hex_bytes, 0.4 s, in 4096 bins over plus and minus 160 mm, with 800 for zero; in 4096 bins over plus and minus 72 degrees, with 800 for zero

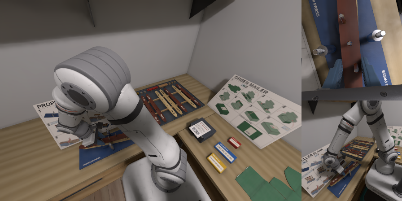R -285 590 250, 27 96 8, 28 0 -96, 33. Base. Camera 660, 0 71 70, 100 0 0

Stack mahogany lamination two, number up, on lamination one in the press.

7DB80087D800800800FFF800800800
